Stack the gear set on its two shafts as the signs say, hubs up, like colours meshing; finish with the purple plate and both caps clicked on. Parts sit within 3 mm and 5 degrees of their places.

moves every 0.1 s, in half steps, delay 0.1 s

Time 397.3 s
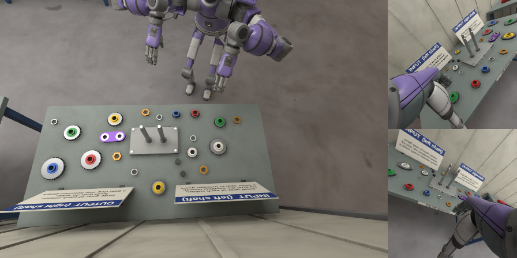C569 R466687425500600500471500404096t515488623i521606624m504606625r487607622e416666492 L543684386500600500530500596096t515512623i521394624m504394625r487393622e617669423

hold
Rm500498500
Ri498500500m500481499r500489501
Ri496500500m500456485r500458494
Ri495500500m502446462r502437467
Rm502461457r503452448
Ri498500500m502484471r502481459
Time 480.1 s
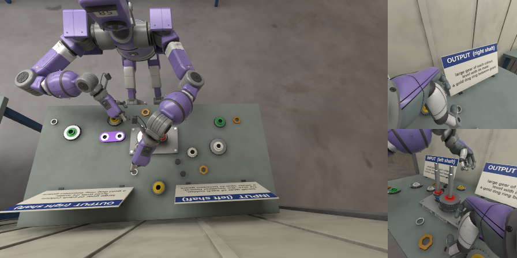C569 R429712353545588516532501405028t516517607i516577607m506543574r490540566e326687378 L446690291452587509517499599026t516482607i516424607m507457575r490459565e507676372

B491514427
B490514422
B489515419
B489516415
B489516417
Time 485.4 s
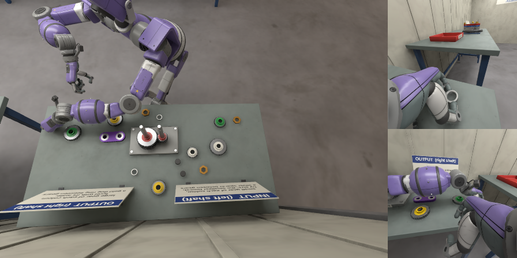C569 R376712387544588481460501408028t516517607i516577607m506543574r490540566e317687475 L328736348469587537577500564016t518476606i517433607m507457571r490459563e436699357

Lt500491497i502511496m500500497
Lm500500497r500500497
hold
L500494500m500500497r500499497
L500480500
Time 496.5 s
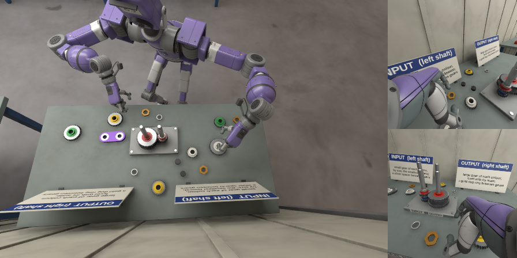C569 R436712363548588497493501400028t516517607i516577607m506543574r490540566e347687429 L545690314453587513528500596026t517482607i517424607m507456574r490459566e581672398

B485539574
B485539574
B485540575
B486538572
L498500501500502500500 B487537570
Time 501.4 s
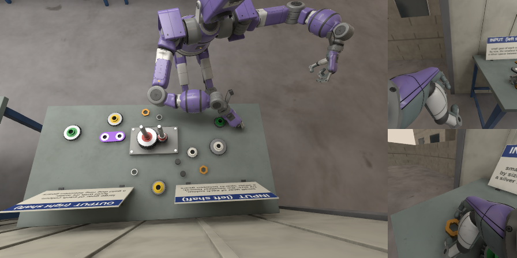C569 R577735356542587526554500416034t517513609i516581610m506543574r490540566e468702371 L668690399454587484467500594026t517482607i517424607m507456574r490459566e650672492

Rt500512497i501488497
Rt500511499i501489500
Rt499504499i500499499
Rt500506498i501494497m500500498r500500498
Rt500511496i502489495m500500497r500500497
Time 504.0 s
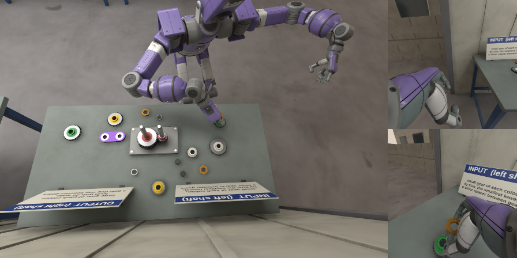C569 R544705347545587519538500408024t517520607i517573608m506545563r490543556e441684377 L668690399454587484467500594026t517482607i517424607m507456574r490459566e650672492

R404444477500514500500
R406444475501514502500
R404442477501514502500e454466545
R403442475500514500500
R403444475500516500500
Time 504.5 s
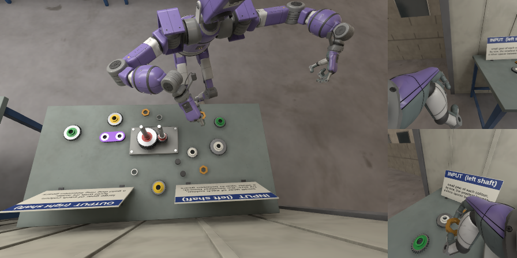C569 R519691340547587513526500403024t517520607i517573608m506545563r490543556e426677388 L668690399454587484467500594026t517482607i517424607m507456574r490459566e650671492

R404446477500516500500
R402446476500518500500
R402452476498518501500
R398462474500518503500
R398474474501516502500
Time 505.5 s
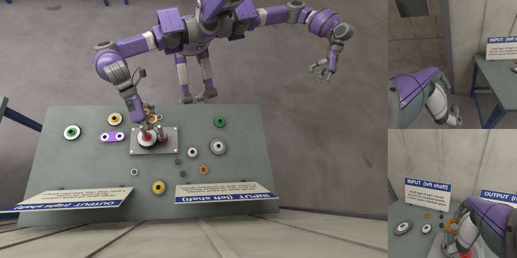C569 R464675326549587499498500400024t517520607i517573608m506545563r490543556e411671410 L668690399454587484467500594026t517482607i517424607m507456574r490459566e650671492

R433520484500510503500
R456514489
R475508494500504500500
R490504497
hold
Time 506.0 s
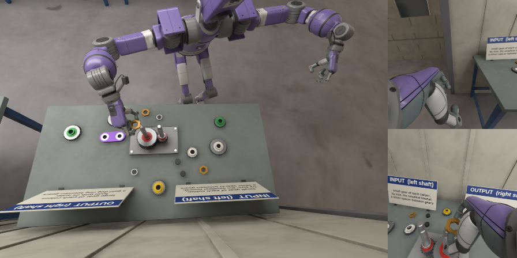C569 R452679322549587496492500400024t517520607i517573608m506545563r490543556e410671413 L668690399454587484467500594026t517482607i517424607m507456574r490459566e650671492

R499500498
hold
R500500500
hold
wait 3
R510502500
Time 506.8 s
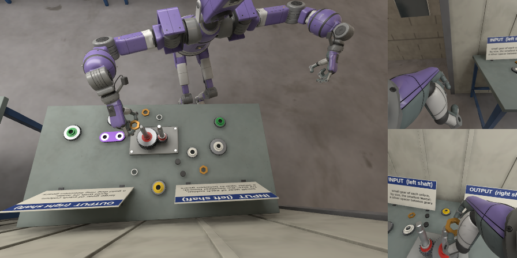C569 R451679322549587496492500400024t517520607i517573608m506545563r490543556e410671413 L668690399454587484467500594026t517482607i517424607m507456574r490459566e650671492

R521504501
R530504502
R527506502
R517512499
R507520499
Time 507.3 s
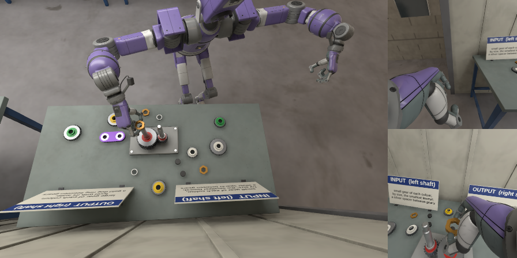C569 R457681322549587496492500400024t517520607i517573608m506545563r490543556e410671412 L668690399454587484467500594026t517482607i517424607m507456574r490459566e650671492

R500524500
R498526501
R498526501
R500526500
R500526500e497504505
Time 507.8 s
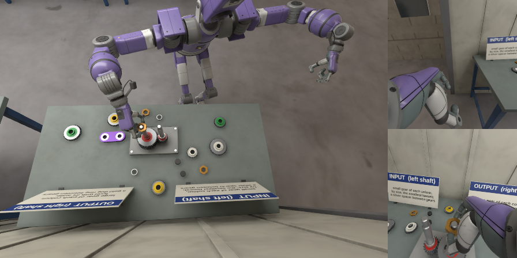C569 R457688322549587496492500400024t517520607i517573608m506545563r490543556e409671415 L668690399454587484467500594026t517482607i517424607m507456574r490459566e650671492

R500526500e495506507
R500532500e495504509
R500542500e494500512
R500554500e496500511
R500562500e496502511
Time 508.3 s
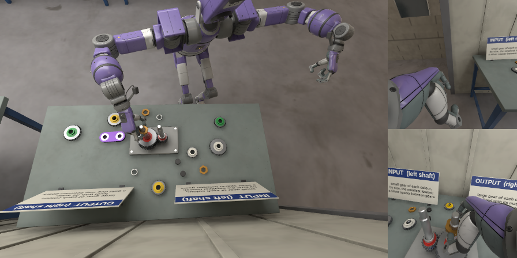C569 R457698322549587496492500400024t517520607i517573608m506545563r490543556e408671417 L668690399454587484467500594026t517482607i517424607m507456574r490459566e650672492

R500564500
R498564501
R500560500
R500556500
R500536500
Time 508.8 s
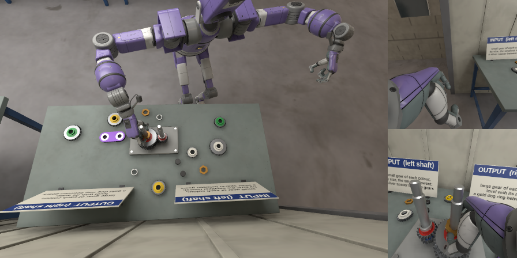C569 R457712322549587496492500400024t517520607i517573608m506545563r490543556e408672419 L668690399454587484467500594026t517482607i517424607m507456574r490459566e650672492

hold
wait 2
Rt500511497i502489496
R500500500t500504499i501496499
Rt500499500i500501500
R497496500t500498500
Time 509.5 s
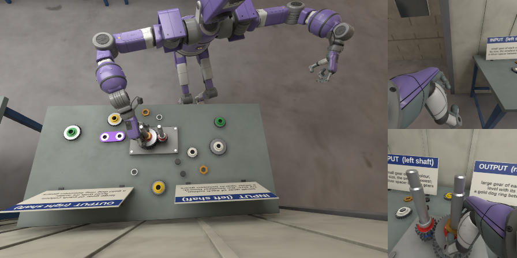C569 R457715322549587496492500400024t517520607i517573608m506545563r490543556e408672419 L668690399454587484467500594026t517482607i517424607m507456574r490459566e650672492

R480482501t500498500i500502500
R458468502t498498500i499502500
R438470506t499495503i499506502m500499502r500499502
R435480506t499494504i499506504m500499506r500499505
R457492504m500498507r500499505
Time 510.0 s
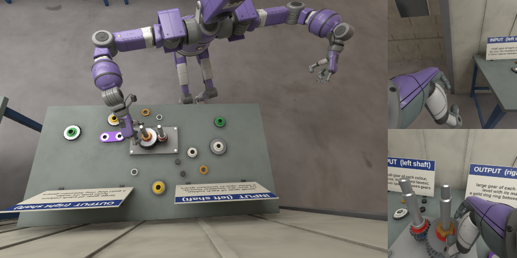C569 R448710323549587496492500400032t516515609i516579609m506544564r490542557e407670422 L668690399454587484467500594026t517482607i517424607m507456574r490459566e650672492

Rm500499507r500499506
Rm500500505r500499505
Rm500501504r500499504
R502500506t500504496i500497496
R503498533501500504500t499503500i500498500
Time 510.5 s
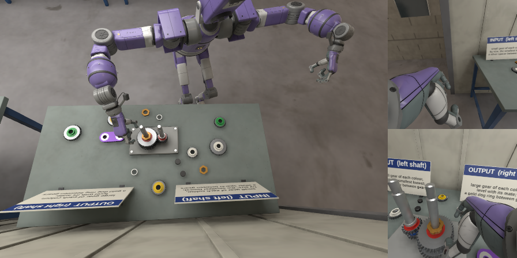C569 R444709323549587496492500400036t516512611i515581612m506543573r490541565e407670423 L668690399454587484467500594026t517482607i517424607m507456574r490459566e650672492

R506496565501500507500t500507499i501493499m500500498r500500499e489484560
R508494593501500507500t500501499i500499499m500500501r500500501e489478583
R511494609502500509500t501506498i501495498m500500499r500500499e493472600
R516496616503500510500t501510497i501491497m500500497r500500497e500468605
R526496612502500512500t500499499i500501499m500500501r500500501
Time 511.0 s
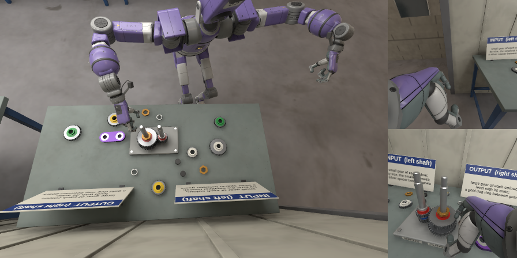C569 R446708343543590496491500400025t516520608i516574609m506544573r490540565e405663444 L668690399454587484467500594026t517482607i517424607m507456574r490459566e650672492

R554500590502500512500t500496499m500500502r500500502
R582506558503498513500t500494500
R600510513504498515500e496496447
R605514475504500517500e490526385
R607514451501500514500e499550348
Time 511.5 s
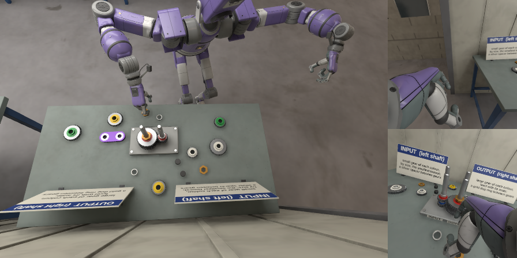C569 R463710358531595497492500400028t516517607i516577608m506544574r490540566e405661442 L668690399454587484467500594026t517482607i517424607m507456574r490459566e650672492

R605512442502500512500
R603514440500500510500
R602514442500500510500
R605516442500500510500
R603514440500500510500
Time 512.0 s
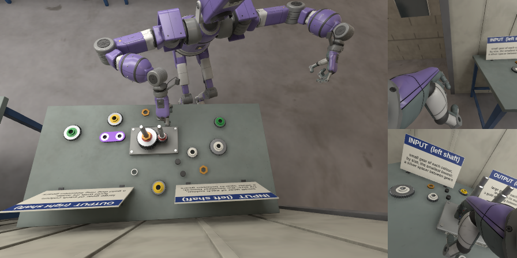C569 R489713344521598499491500400028t516517607i516577608m506544574r490540566e416679401 L668690399454588484467500594026t517482607i517424607m507456574r490459566e650671492

R605516442502500512500
R602514444502500512500e608534398
R602514444499500511500
R602514442499500511500
R605516442500500510500
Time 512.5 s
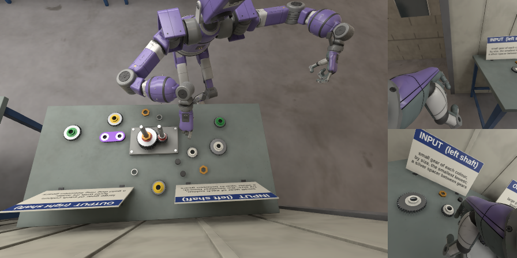C569 R515717329511599499491500400028t516517607i516577608m506544574r490540566e444689376 L668690399454588484467500594026t517482607i517424607m507456574r490459566e650672492

R600514443500500510500
R590512449499500508500
R576510457498498507500
R546508474498498504500
hold
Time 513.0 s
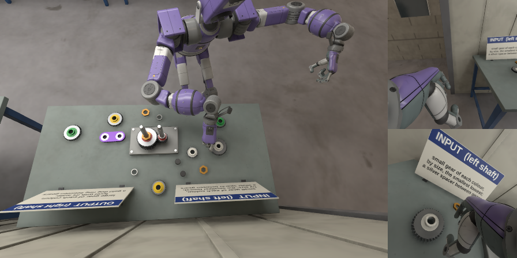C569 R537720317503600500491500400028t516517607i516577608m506544574r490540566e468689367 L668690399454588484467500594026t517482607i517424607m507456574r490459566e650672492

hold
hold
hold
hold
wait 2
R520520497
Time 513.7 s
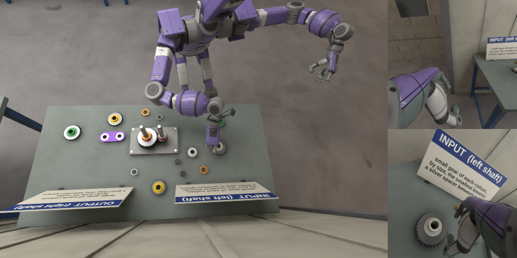C569 R537720316503600500491500400028t516517607i516577608m506544574r490540566e468689367 L668690399454587484467500594026t517482607i517424607m507456574r490459566e650672492

R541538493
R548550493
R539548494
R522544498
R507536499
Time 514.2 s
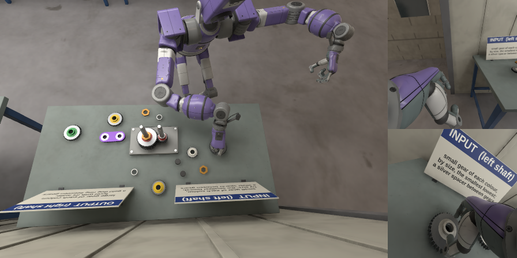C569 R546731315503600500491500400028t516517607i516577608m506544574r490540566e476693367 L668690399454587484467500594026t517482607i517424607m507456574r490459566e650672492

R500518500
R498508501502502499500
hold
hold
Rt500503500i500497500
Rt501509500i501492501
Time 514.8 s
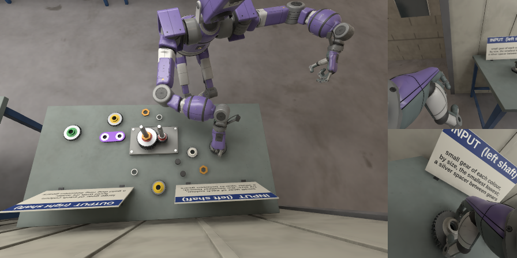C569 R547733315504600500491500400028t516517607i516576607m506544574r490540566e476694367 L668690399454587484467500594026t517482607i517424607m507456574r490459566e650672492

Rt501512500i501488501
Rt501510500i501489501
Rt500500499i500500499
Rt500504497i501495496m500500497r500500497
Rt501510495i502490494
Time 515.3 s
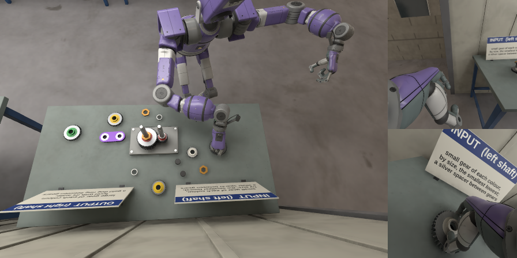C569 R547733315504600500491500400017t517524607i517568608m506544574r490540566e476694367 L668690399454587484467500594026t517482607i517424607m507456574r490459566e650672492

Rt501512496i502488495m500500497r500500497
R499504498t501514496i503485495m500500497r500500497
Rt501515495m500500497r500500497
Rm500500497r500500497
Rm500500497r500500497
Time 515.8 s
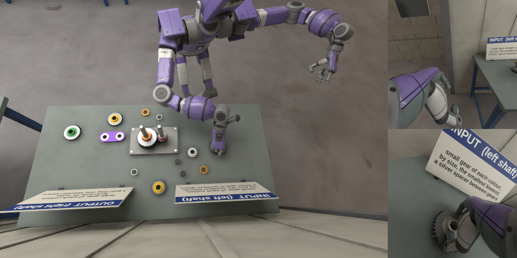C569 R546733315504600500490501400017t517524607i518567607m506544569r490540561e476694367 L668690399454587484467500594026t517482607i517424607m507456574r490459566e650672492

hold
R500504500m500500497r500501498
R500498500
R500492500500498500500
R500482500m500501498r500501498
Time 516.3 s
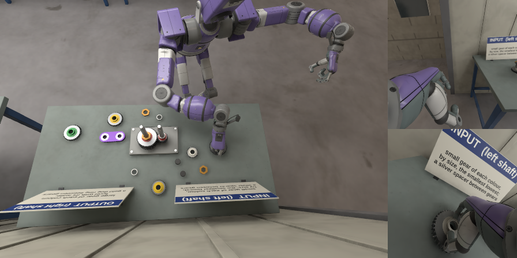C569 R546733315504600500490501400016t517524607i519567607m506544565r490541558e476694367 L668690399454587484467500594026t517482607i517424607m507456574r490459566e650672492

R498470501
R494452499
R487442500
R474426503
R460418504
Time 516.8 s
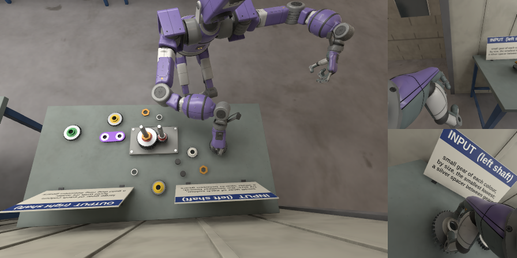C569 R545726315504600500491501400017t517524607i519567608m506545563r490542556e475690366 L668690399454587484467500594026t517482607i517424607m507456574r490459566e650672492

R443412505
R434416507
R427412505
R424412507
R421410507
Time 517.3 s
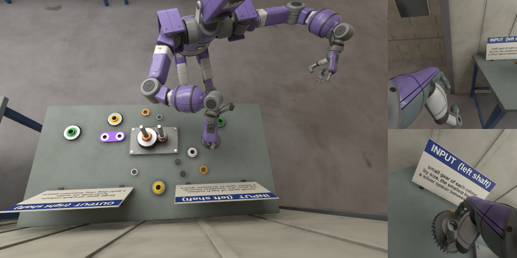C569 R529703316504600500491500400017t516524607i519567608m506545563r490542556e461679367 L668690399454587484467500594026t517482607i517424607m507456574r490459566e650672492

R421412507e453470515
R418416507
R414420507
R412428509t503515493r500501500e441458529
R407436508e438460534
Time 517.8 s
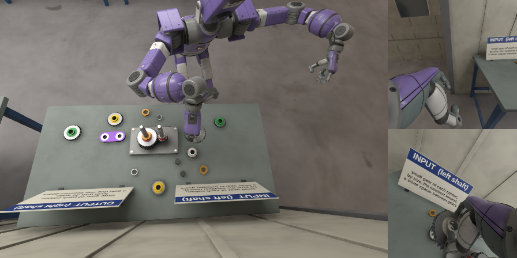C569 R510684318504600500491500400017t516524607i519567608m506545563r490542556e451673371 L668690399454587484467500594026t517482607i517424607m507456574r490459566e650672492

R402448509e436478538
R397462508e442488539
R391474508
R389486509
R388498510
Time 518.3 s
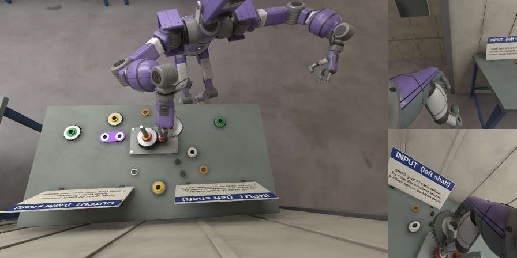C569 R485673320504600500491500400017t518524607i519567608m506545563r490543556e435667381 L668689399454587484467500594026t517482607i517424607m507456574r490459566e650672492

R393502511
R398506510
R407508508
R424506507
R444504507
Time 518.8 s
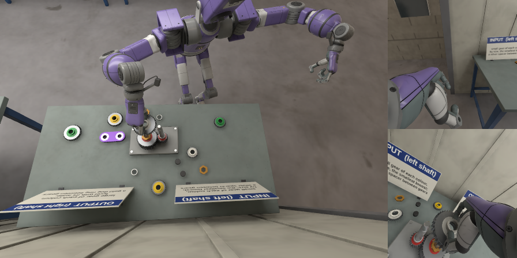C569 R456675322504600500491501400017t518524607i519567608m506545563r490543556e419670397 L668690399454587484467500594026t517482607i517424607m507456574r490459566e650672492

R467500503
R481498502
R493498501
hold
hold
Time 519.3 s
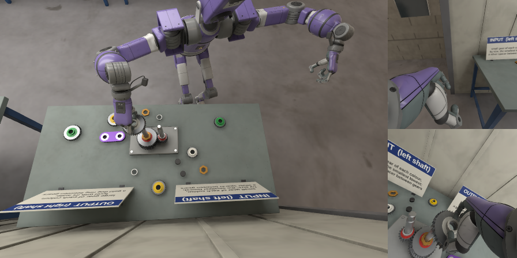C569 R449676323504600500491501400017t518524607i519567608m506545563r490543556e417670400 L668690399454587484467500594026t517482607i517424607m507456574r490459566e650672492

hold
R498496501
hold
hold
R501494502
hold
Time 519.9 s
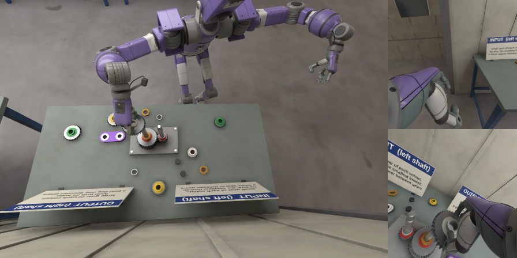C569 R449676323504600500491501400017t518524607i519567608m506545563r490543556e417670400 L668690399454587484467500594026t517482607i517424607m507456574r490459566e650672492

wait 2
R513498500
R524500498
R530500499
R524498498
R517496499
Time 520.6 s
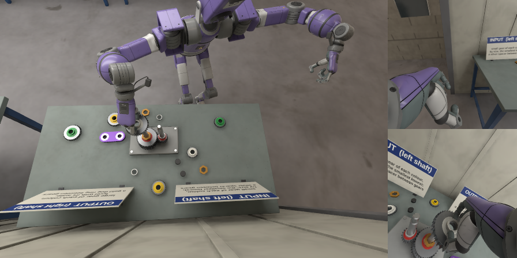C569 R452677322504600500491501400017t518524607i519567608m506545563r490543556e418671398 L668690399454587484467500594026t517482607i517424607m507456574r490459566e650672492

R510498500
R506510501
R503522500
R498534501
R500538503
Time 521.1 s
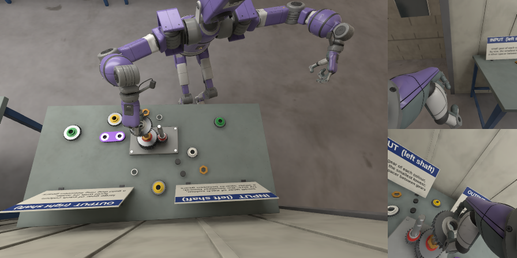C569 R455680322504600500491501400017t518524607i519567608m506545563r490543556e417672399 L668690399454587484467500594026t517482607i517424607m507456574r490459566e650672492

R501540502
R501536502
R500526500
R500516500
R501506502
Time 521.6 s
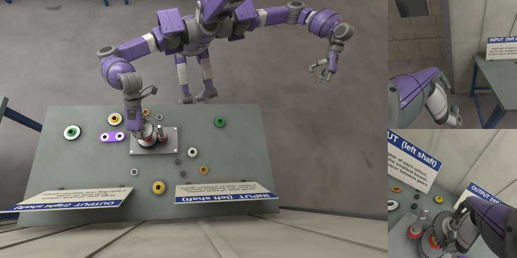C569 R455690322504600500491501400017t518524607i519567608m506545563r490543556e415673402 L668690399454587484467500594026t517482607i517424607m507456574r490459566e650672492

hold
hold
hold
R502504496500500490500t503517492i502483491
R501508492498500478500t503518492
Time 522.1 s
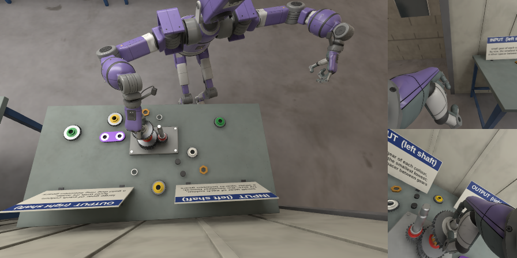C569 R455690322507600500491500400017t518524607i519567608m506545561r490543556e415673403 L668690399454587484467500594026t517482607i517424607m507456574r490459566e650672492

R501512492498500471500t502518492
R502514493496500470500
R502514493496500470500
R502514493496500470500
R502516493498500471500
